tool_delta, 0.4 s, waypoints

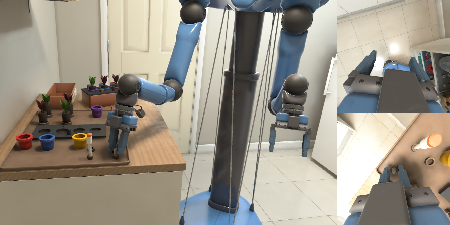R -155 455 898, -15 95 -27, -88 0 48, 28. L 420 418 873, -9 93 -36, -97 1 25, 94. Base. Camera 495, 2 33 94, 100 -5 0

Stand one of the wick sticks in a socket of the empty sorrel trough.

R500500500500500500479 B500500500
